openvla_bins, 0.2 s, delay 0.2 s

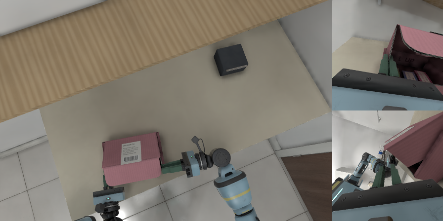R -4 217 883, -98 20 -2, -7 -27 96, 18. L -234 237 938, -17 -94 31, 99 -16 6, 2. Base. Camera 1069, 1 -24 -97

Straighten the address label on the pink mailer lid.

131 123 118 179 154 114 75 128 128 128 128 128 128 0 128 128 128
